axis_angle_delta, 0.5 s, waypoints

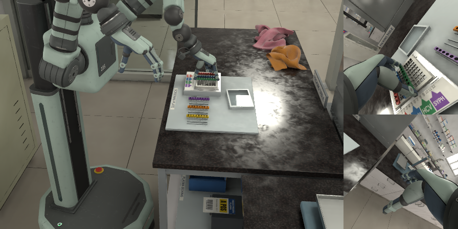R 426 -395 348, 0 0 -100, 100 0 0, 81, tips 13 -10 103, 18 89 104, 3 90 105, -11 90 102. L 460 175 56, 1 1 -100, -97 -23 -2, 52, tips 13 7 104, 13 -81 106, 5 -36 58, -8 -34 52. Base. Camera 781 -1226 797, -27 80 -54, 95 31 -1

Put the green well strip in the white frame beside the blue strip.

right position: 0.0 0.0 0.0
left position: 0.0 0.0 -0.4; gripper: 3.7; thumb: 0.0 -0.5 0.2; index: 0.0 0.1 0.0; middle: 0.0 0.0 0.0; ring: 0.0 0.0 0.0
base: 0.0 0.0 0.0
